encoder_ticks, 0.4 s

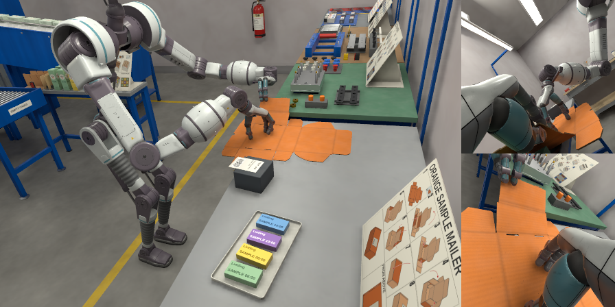R joints 52 15 -44 102 33 -75 0, 656 104 823, 1 0 -100, 64 77 1, 68, tips 21 14 153, 30 103 155, 6 103 155. L joints 33 48 -10 79 138 -82 -97, 615 358 887, 17 -76 -62, -6 62 -78, 0, tips 22 -47 152, 31 -65 154, 7 -66 154. Torso joints 491. Base. Camera 1089 -1250 1565, -34 79 -51, 93 34 -10
2634,2216,1548,3209,2423,1198,2047,68,21,14,153,30,103,155,6,103,155,2422,2594,1934,2945,3616,1119,948,0,22,-47,152,31,-65,154,7,-66,154,491,0,0,2048

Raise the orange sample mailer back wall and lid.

2630,2216,1545,3202,2420,1207,2043,68,21,13,153,29,102,155,6,103,155,2422,2594,1933,2945,3611,1125,952,0,25,-68,144,30,-53,149,7,-53,147,491,0,0,2048
